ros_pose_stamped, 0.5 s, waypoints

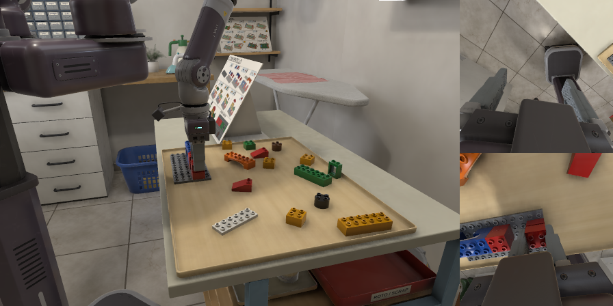R 232 -226 50, 0 0 -100, -71 -71 0, 31. L 411 262 312, -1 0 -100, -27 -96 0, 94. Base. Camera -341 -677 362, 79 49 -37, 52 -85 -2
right_pose: {position: {x: 0.2324, y: -0.2262, z: 0.0497}, orientation: {x: -0.923, y: 0.384, z: 0.001, w: 0.001}}
right_gripper: {position: 0.0305}
left_pose: {position: {x: 0.4107, y: 0.2623, z: 0.3121}, orientation: {x: 0.991, y: -0.137, z: -0.003, w: 0.001}}
left_gripper: {position: 0.0940}
base: {forward: 0.0000, left: 0.0000, turn_left: 0.000}

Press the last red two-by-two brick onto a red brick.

right_pose: {position: {x: 0.2313, y: -0.2280, z: 0.0421}, orientation: {x: -0.924, y: 0.384, z: 0.002, w: 0.001}}
right_gripper: {position: 0.0186}
left_pose: {position: {x: 0.4103, y: 0.2622, z: 0.3123}, orientation: {x: 0.991, y: -0.137, z: -0.003, w: 0.000}}
base: {forward: 0.0000, left: 0.0001, turn_left: 0.000}
